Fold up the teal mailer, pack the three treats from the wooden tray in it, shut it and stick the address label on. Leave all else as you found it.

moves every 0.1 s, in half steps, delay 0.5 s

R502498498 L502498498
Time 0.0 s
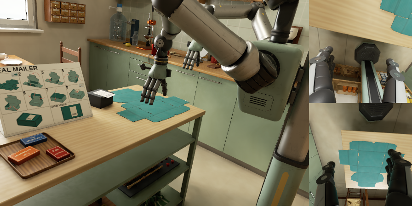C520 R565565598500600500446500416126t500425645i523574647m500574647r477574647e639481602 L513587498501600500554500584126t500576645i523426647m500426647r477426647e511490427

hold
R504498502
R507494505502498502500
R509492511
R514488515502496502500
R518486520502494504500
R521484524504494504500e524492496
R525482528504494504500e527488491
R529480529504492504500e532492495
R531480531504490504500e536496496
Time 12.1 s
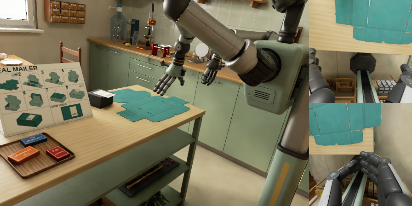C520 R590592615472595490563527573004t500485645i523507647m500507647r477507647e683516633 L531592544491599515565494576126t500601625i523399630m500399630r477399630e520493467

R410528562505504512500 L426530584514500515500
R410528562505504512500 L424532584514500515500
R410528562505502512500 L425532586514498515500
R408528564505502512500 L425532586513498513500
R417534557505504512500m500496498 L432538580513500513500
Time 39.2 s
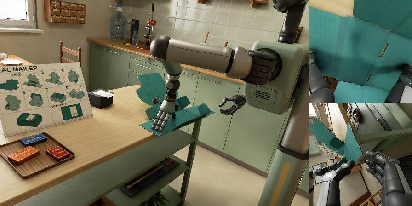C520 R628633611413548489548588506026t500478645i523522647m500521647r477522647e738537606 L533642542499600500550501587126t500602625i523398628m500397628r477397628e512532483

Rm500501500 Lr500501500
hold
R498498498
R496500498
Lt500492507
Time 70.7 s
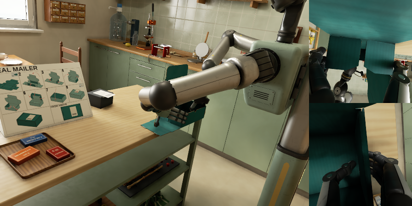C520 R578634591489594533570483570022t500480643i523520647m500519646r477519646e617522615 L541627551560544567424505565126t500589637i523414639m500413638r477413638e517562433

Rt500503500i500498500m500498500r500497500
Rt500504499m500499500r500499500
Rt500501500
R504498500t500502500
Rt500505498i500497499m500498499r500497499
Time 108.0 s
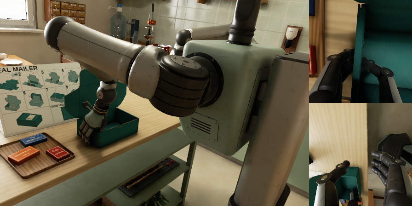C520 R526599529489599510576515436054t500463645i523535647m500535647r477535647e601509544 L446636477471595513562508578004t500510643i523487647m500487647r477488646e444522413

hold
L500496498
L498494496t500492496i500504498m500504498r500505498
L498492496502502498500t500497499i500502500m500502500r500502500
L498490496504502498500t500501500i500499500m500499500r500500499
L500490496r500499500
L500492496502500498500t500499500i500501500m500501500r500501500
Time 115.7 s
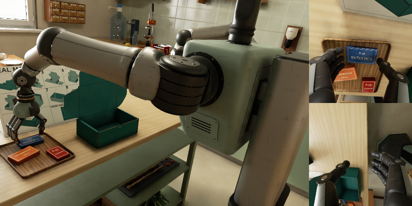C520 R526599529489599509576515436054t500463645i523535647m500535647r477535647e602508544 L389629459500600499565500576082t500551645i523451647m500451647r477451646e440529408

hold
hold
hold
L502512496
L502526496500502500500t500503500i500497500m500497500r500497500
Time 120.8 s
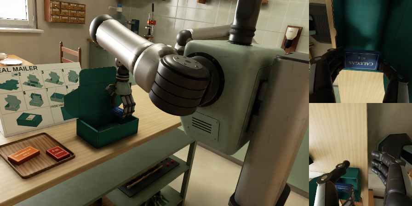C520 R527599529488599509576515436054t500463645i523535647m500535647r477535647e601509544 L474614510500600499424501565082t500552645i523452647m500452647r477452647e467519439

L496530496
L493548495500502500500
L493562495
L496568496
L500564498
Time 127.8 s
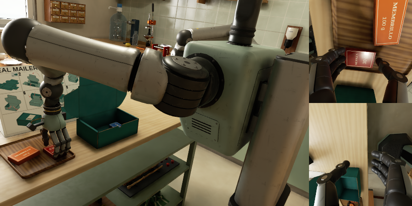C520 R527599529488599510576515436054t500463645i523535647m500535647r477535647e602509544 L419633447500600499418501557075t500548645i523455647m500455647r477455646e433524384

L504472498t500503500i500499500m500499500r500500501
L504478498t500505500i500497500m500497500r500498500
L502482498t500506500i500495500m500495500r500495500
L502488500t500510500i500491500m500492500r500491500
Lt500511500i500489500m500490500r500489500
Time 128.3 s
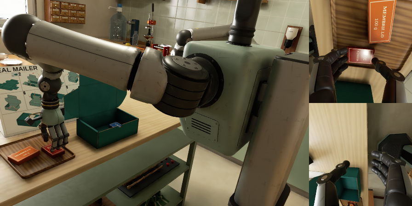C520 R526599529489599509576515436054t500463645i523535647m500535647r477535647e602509544 L417628448500600500418500558059t500538645i523461647m500461647r477461646e434521384

Lt500509500m500492500
Lt500506500
Lr500498500
L500502498t500501500
L500514500t500503500i500497500m500497500r500497500
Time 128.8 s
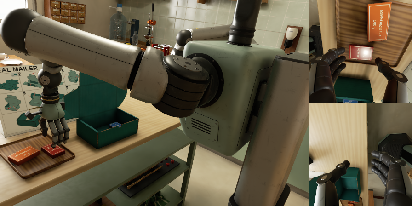C520 R526599529489599509576515436054t500463645i523535647m500535647r477535647e602509544 L417623448500600500418500557077t500548645i523453647m500453647r477453647e434519383

L498528502
L498544502500502500500
L498550500
L500540498
L502524498t500496500i500502500m500502500r500502500
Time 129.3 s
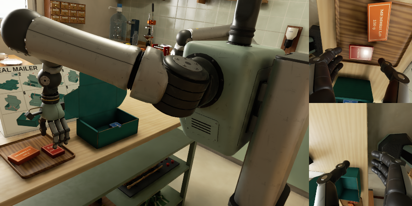C520 R526599529489599509576515436054t500463645i523535647m500535647r477535647e602509544 L417624448500600500418500557090t500554645i523447647m500447647r477447647e434519383

L502510498t500492500i500506500m500505500r500505500
Lt500489500i500509500m500509500r500508500
Lt500490500i500511500m500511500r500510500
Li500511500m500511500r500511500
Lt500505500i500500499m500499500r500499500
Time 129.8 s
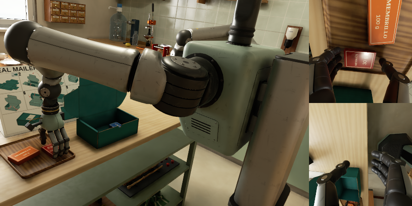C520 R526599529489599509576515436054t500463645i523535647m500535647r477535647e602509544 L417634449500600499419501558094t500557645i523445647m500445647r477445647e433525386

Lt500499500i500501500m500501500r500501500
Lt500487500i500504500m500505500r500504500
Lt500475497i500514499m500515499r500514499
Li500515499r500514499
L502490498t500477497i500516499m500516499r500516499
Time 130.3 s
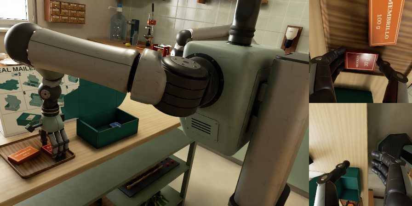C520 R526599529489599509576515436054t500463645i523535647m500535647r477535647e602509544 L417635449500600499419500558077t500548645i523454647m500454647r477454647e433526386

L502462500
L506430503500502502500e506456497
L520402514500510502500t500476497r500514499
L538396532500514500500
L560424556500514498500
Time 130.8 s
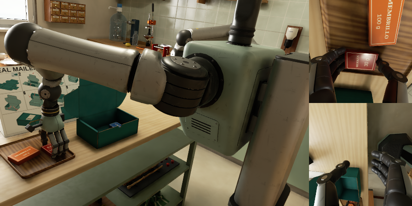C520 R526599529489599509576515436054t500463645i523535647m500535647r477535647e602509544 L417635449500600499419501558074t500547645i523456646m500455647r477455647e433526386

L576458574500510498500
L586484588
L590498591
L594502593e539502601
L592502593
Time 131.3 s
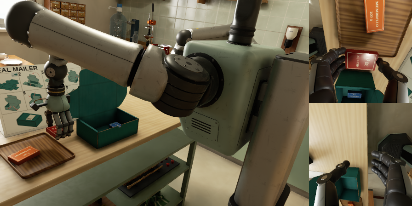C520 R527599529489599510576515436054t500463645i523535647m500535647r477535647e602509544 L422615454499600500423500564074t500548645i523457647m500456647r477456647e435515385

L590500593
L584504588
L564508574
L540508556
L517504526
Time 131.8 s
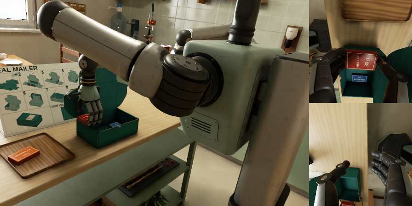C520 R526599529489599509576515436054t500463645i523535647m500535647r477535647e602509544 L446612479500600499425501566074t500548645i523457647m500456647r477456647e442513406

hold
hold
hold
hold
L500514500
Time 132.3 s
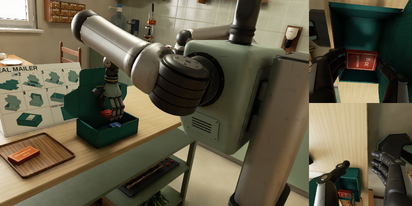C520 R527599529489599509576515436054t500463645i523535647m500535647r477535647e601509544 L463614499500600499425501566074t500548645i523457647m500456647r477456647e455516428

L498532500
L498550498
L500560496
L500566496
L500564496500500502500
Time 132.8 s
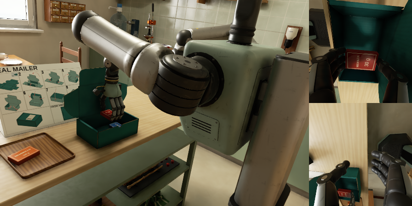C520 R527599529488599509576515436054t500463645i523535647m500535647r477535647e602509544 L463614499500600500425500566074t500548645i523457647m500456647r477456647e456517429

L502550498
L500532498t500482498i500511499m500510499r500510499
L500516498t500494500i500504500m500504500r500503500
L502504496t500501500i500499500m500499500r500499500
hold
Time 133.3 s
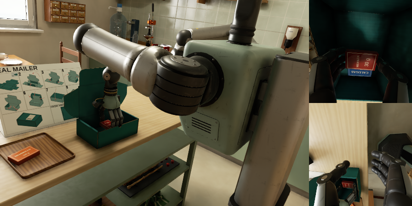C520 R526599529489599509576515436054t500463645i523535647m500535647r477535647e601509544 L462630499500600500425500566074t500548645i523457647m500456647r477456647e456525431

Li500499500m500499500r500499500
Lt500500501i500499500m500499500r500499500
Lt500502500i500497500m500497500r500497500
Lt500504500i500494500m500495500r500495500
Lm500495500
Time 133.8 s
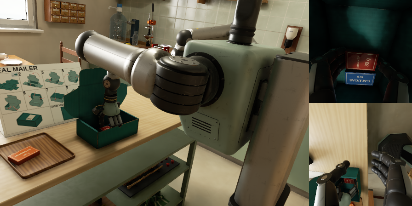C520 R527599529488599509576515436054t500463645i523535647m500535647r477535647e602509544 L462636499500600500425500566078t500551645i523455647m500455647r477455647e457531432

Lt500501500
hold
Lt500499500
R492498501498500500500 L500496498
R456498523483500508500 L500482498
R416498547465500514500 L502466496
R398498561457500517500 L502450498
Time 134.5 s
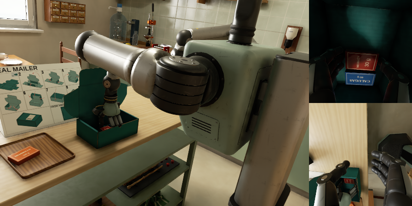C520 R527599529489599509576515436054t500463645i523535647m500535647r477535647e602509544 L462636499500600500425500566086t500554645i523450647m500450647r477450647e457531432

R390498562455498517500e438520506 L500436498
R392496560463498516500e416514501 L500430496e503454494
R395494555473500513500e401512494 L497430488t500502500i500498500m500498500r500498500
R412492543485500508500 L477436452t500503500i500497500m500497500r500496500
R435492531 L453444412t500501500i500498500m500498500r500498500
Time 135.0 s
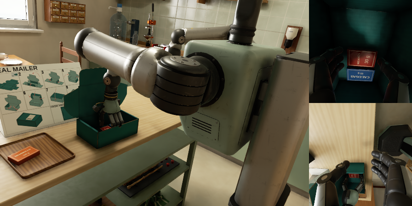C520 R514599536482598493575508434054t500463645i523535647m500535647r477535647e600511545 L463631499499600500425500566086t500553645i523449647m500449647r477450647e456528432

R463494512 L428464393t500504500i500496500m500496500r500496500
R488496499502502502500 L416486390t500501500i500499500m500499500r500499500
L412498393t500504500i500496500m500496500r500496500
L413498397t500501500i500499500m500499500r500499500e464494407
R502498500 L409498395t500505500i500496500m500496500r500496500e472492406
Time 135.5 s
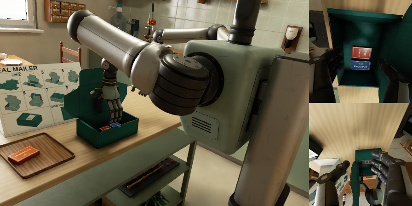C520 R488598551473591467575498434054t500463645i523535647m500535647r477535647e579515544 L459614493499600500425500566089t500554645i523447647m500448647r477447647e453516426

L411500395500498500500t500506500i500495500m500495500r500495500e479496414
L415500402500488500500t500505500e484504421
L423500416500474500500
L436502442500444500500
L450504467498416500500
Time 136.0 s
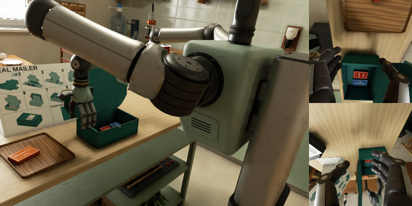C520 R485598552472591468575499434054t500463645i523535647m500535647r477535647e574515543 L436611465500600500425500566095t500557645i523444647m500444647r477444647e439512398

L458504478498402500500
L458504482500398502500
L458504480500398502500e496518502
L460504480500400500500e499504512
L460502482500400500500e499504512
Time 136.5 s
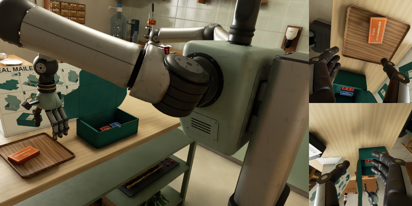C520 R485598551472591468575499434054t500463645i523535647m500535647r477535647e574515543 L415612443500600500408500540104t500562645i523440647m500440647r477440647e435513376

L460502482500402502500e499510508
L466504483500416502500
L477502488500438500500
L489500493500466500500
hold
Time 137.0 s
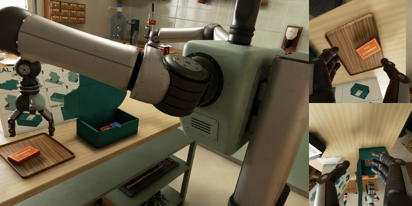C520 R485598551472591468575499434054t500463645i523535647m500535647r477535647e574515543 L403613439500600500414500449105t500562645i523440647m500440647r477440647e433518375

hold
hold
hold
hold
L502508500t500497500i500503500m500502500r500502500
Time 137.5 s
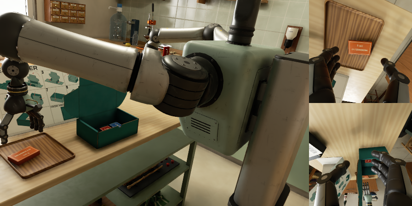C520 R485598552472591468575499434054t500463645i523535647m500535647r477535647e574515543 L396614436500600500456500410105t500562645i523440647m500440647r477440647e433521375

L502520500t500496500i500501500m500500499r500501500
L504532500t500489501i500505501m500504501r500504501
L504538502500498500500t500498500i500502500m500501500r500501500
L506540501t500498500i500504500m500504500r500503500
L506542501t500500499i500503499m500504499r500504499
L504542500i500504499r500503499
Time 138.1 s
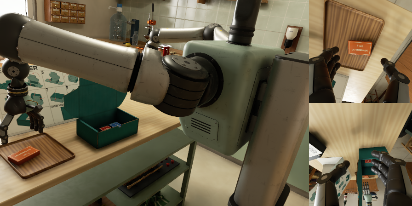C520 R485598552472591468575499434054t500463645i523535647m500535647r477535647e574515543 L396616436500600500456500410103t500561645i523441647m500440647r477440647e433521375

L502540500t500498500i500504500m500504500r500503500
L502530498t500498500i500504500m500504500r500505500
L504518500t500497500m500504500
L511508511t500497500
L516502522t500497500i500503500m500502500
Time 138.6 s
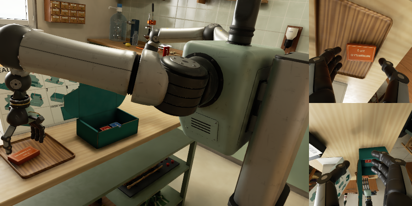C520 R485598552472591468575499434054t500463645i523535647m500535647r477535647e574515543 L396625437500600499457499410094t500556645i523445647m500445647r477444647e432527377

L521498528t500495500i500504500m500503500r500502500
L519496526500498500500t500494500i500504500m500503500r500503500
L514488517i500504500m500504500r500503500
L507480505m500502500
L502474498t500501500i500499500m500499500r500499500e500484502
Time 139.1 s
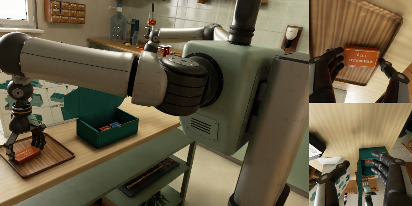C520 R485598551472591468575499434054t500463645i523535647m500535647r477535647e574515543 L398633438500600500457500410086t500554645i523450646m500450647r477450647e432531379

L500472496t500504500i500495500m500497500r500498500e500482500
L500472496t500507500i500492500m500493500r500494500e502482504
L502474496t500502500i500497500m500498500r500499500e502486502
L502474498t500504500i500497500m500497500r500497500e502490502
L502480500t500506500i500495500m500495500r500495500e500498504
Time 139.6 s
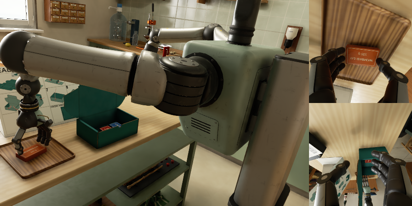C520 R485598552472591468575499434054t500463645i523535647m500535647r477535647e574515543 L401630443500600499457500409077t500549645i523455646m500454647r477453647e432530382

L502490498t500508500i500492500m500492500r500492500e501498506
Lt500506500e501498508
hold
hold
L502512500500504500500t500500499i500501500m500501500r500501500
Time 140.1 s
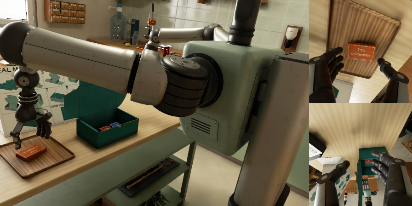C520 R485598552472591468575499434054t500463645i523535647m500535647r477535647e574515543 L400624443500600500457500409087t500554645i523449647m500449647r477449647e433525381

L502526500500508500500t500502500i500498500m500498500r500498500
L504542498500508502500
L504548498
L502542498500502500500t500501500
L500528500t500497500i500502500m500501500r500501500
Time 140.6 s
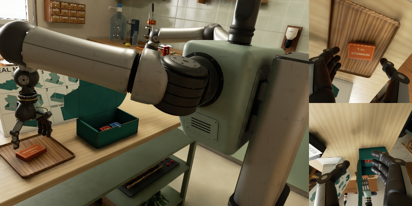C520 R485598552472591468575499434054t500463645i523535647m500535647r477535647e574515543 L400623443500600500457500410101t500560645i523442647m500442647r477442647e433525381

L502514500t500493500i500505500m500505500r500505500
Lt500490500i500509500m500508500r500508500
Lt500490500i500510500m500511500r500510500
Lt500492500i500511500m500511500r500511500
Lt500502500i500501500m500499500r500499500
